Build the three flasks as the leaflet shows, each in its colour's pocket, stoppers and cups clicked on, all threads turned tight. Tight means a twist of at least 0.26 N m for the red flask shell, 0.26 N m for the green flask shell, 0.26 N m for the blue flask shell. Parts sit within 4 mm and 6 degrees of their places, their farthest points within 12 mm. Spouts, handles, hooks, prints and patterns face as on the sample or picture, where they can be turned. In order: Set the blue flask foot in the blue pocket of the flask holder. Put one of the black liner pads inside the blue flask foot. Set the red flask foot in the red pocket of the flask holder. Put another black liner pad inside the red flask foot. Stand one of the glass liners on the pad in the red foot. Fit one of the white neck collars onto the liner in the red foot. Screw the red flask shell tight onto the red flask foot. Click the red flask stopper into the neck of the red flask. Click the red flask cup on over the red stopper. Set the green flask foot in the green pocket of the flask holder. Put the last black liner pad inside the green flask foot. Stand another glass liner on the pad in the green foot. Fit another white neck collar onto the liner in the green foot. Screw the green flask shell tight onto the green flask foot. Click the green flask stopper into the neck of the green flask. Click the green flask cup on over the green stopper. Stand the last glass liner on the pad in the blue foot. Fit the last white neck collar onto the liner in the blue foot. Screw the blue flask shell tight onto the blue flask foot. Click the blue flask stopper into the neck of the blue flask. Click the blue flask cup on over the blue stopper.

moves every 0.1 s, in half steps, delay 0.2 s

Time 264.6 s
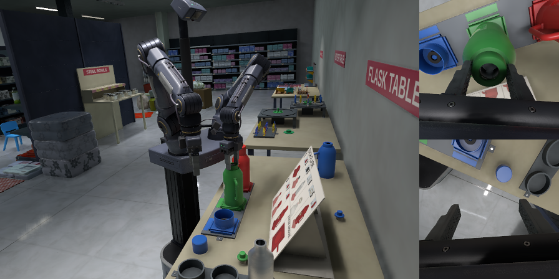C517 R479595475500600500519500402084e443494531 L517620533500600499575500566049e556517584

L500498503500530500500
L500498503500524500500
L500498503500516500500
L500498503500510500500
L500498503500508500500
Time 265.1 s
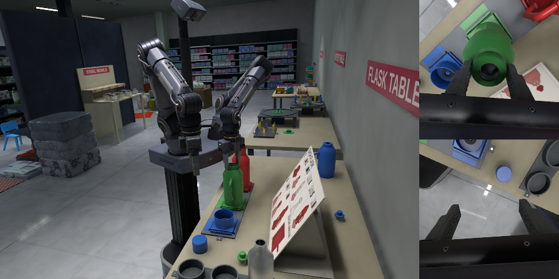C517 R479595475500600500519500402084e443494531 L517620533500600499589500545049e558519584

L500498503500508500500
L500498503500508500500
L500498503500508500500
hold
L500498503500508500500
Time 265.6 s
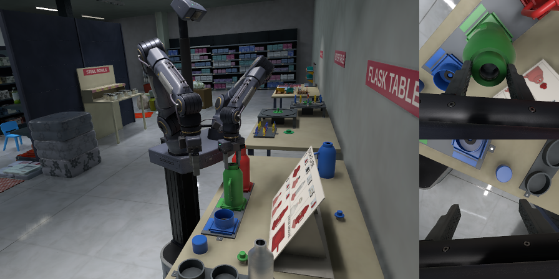C517 R479595475500600500519500402084e443494531 L517620533500600500591500541049e559519584

L500498503500500500500
hold
hold
hold
hold
L500498503500500500511
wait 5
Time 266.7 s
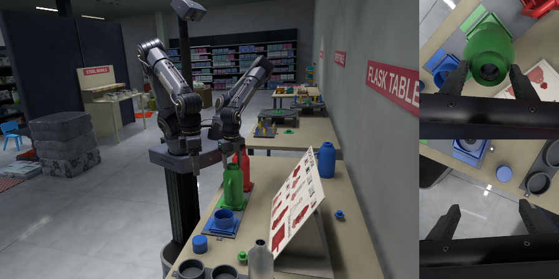C517 R479595475500600500519500402084e443494531 L517620533500600500591500541060e559519584

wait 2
R504504499500500500460 L500492503
R513514493500502500460 L500480503
R529534478500504500460 L503454506500496500500
R546554464500506500500 L511434511500488500500
R553570457500508500463 L533436526500468500500
R557578453499508499500 L556450543500446500500
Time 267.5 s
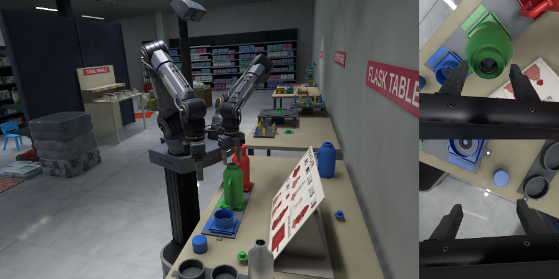C517 R485603470500600501517501401062e451498523 L518611534500600500589500545060e559515589

R557578455497508500500 L571468556500430500500
R556582454497508500500 L581476563500420500500
R555584455499508499500 L584480565500416500500
R555584455499508499500 L584482565501416499500
R553586457499506499500 L586482567501416499500
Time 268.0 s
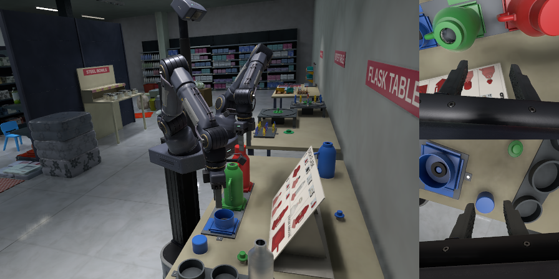C517 R501626457500600501509501400040e469514505 L538602548500600499542501591060e562503611

R550586457499506499500 L587480568500414500500
R548582460499506499500 L587480568500414500500
R542574466497506500500 L586482567501414499500
R527548478497504500500 L583484564503416500500
R514526489 L587486568501414501500
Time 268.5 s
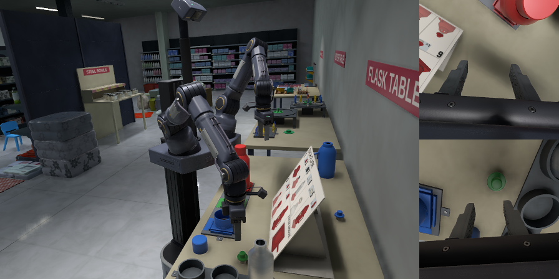C517 R514649445499600501503501400040e482538494 L561597566501600499464501593060e559496632

R506506497499502499500 L586490567500416500500
L584492565501416499500
L579496560501422499500
L570500554501430499500
L546500536501454499500
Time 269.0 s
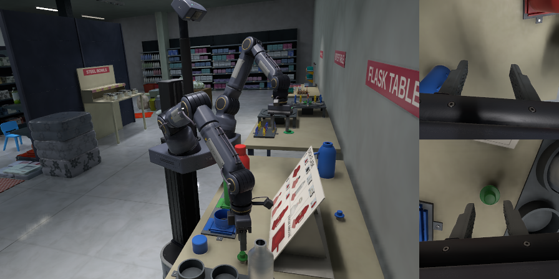C517 R516652444500600500502500400040e484542493 L585595583500600500407500538060e556495643

L523500520500476500500
L507500507500492500500
hold
hold
hold
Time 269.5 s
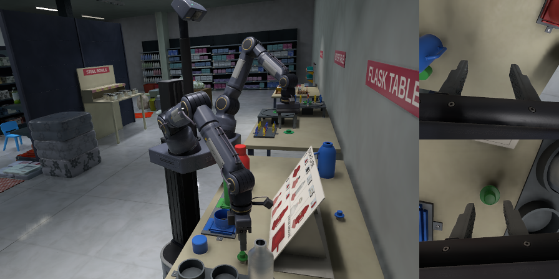C517 R516652444500600500502500400040e484542493 L592595588500600501401500515060e556495644

L499498501
hold
L497498500
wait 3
R497516500
R497534500
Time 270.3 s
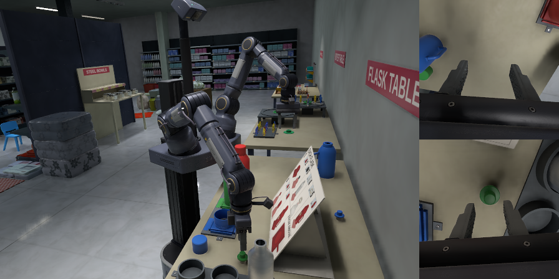C517 R516652444500600500502500400040e484542493 L591595588500600501401500516060e556495644

R497542500
R500540500
R500528500
R499516501
R499506501
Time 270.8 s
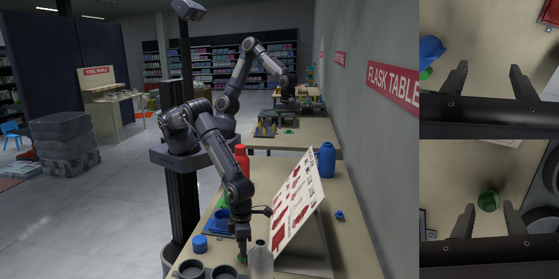C517 R516662444500600500502500400040e485549491 L591595588500600501401500516060e556495644

R499502501
hold
hold
R499498501500500500472
hold
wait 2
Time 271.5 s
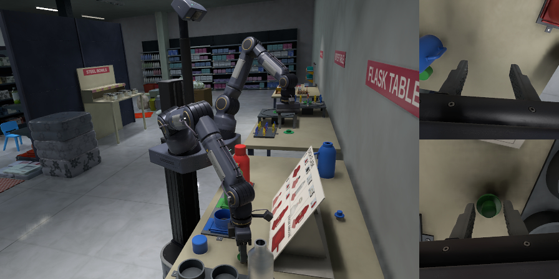C517 R516663443500600500502500400040e485550491 L591595588500600501401500516060e556495644

hold
hold
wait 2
R499490504500500500490
R500480508
R500460525
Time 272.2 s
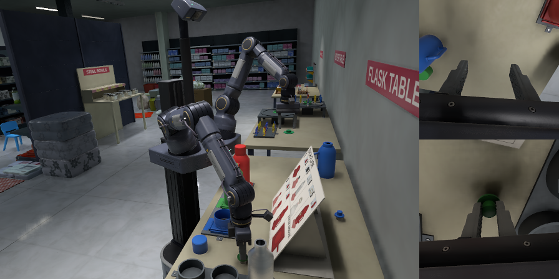C517 R516663444500600500502500400019e485549491 L591595588500600501401500516060e556495644

R499442547
R499432569
R498434585
R500434592
R500436592
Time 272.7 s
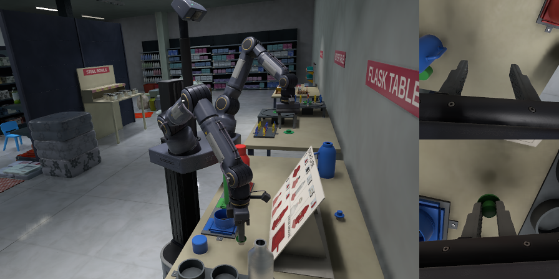C517 R516648458500600499502499400019e484530499 L591595588500600501401500516060e556495644

R500434595
R500436592
R500438592e489436562
R500438595e485438567
R498440593e480444564
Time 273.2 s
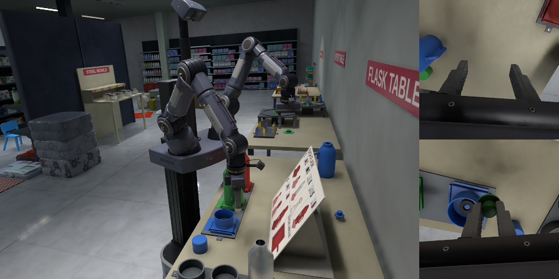C517 R516631483500600500502500400019e481510515 L591595588500600501401500516060e556495644

R498440596
R500440598
R500442598
R498446596
R498448596
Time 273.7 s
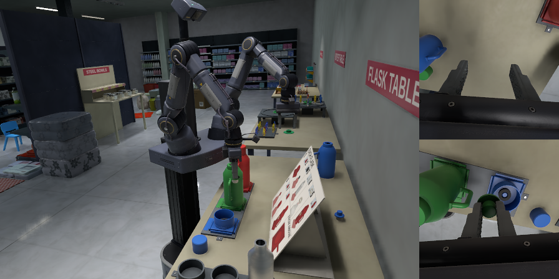C517 R517615509500600499502499400019e473496533 L591595588500600501401500516060e557495644

R500458595
R500472583
R499484558
R499494530
R499498513
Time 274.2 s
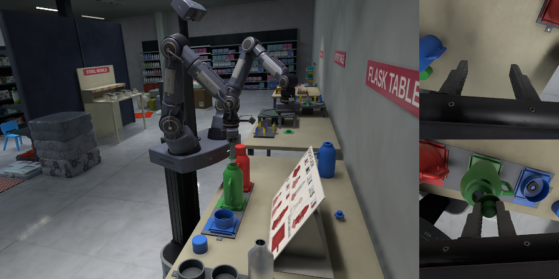C517 R517605531500600499502499400019e464490543 L591595588500600501401500516060e557495644

hold
hold
hold
R497512500
R496526501
R496528501
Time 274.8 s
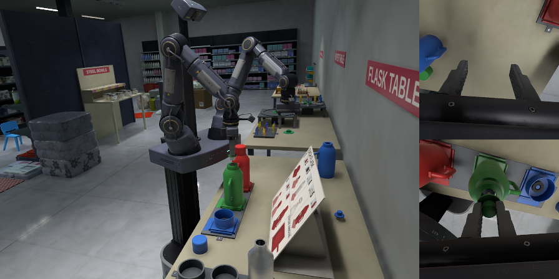C517 R517605533500600500502500400019e465490544 L591595588500600501401500516060e557495644

R497522503
R499518501
R497518500
R497516500
R499516501
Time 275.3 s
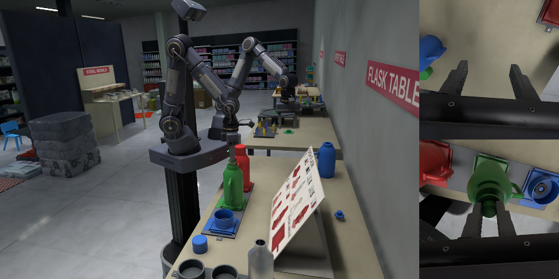C517 R517612533500600500502500400019e470492543 L591595588500600501401500516060e557495644

R499518501
R499518501
R497520500
R497526500
R497528500
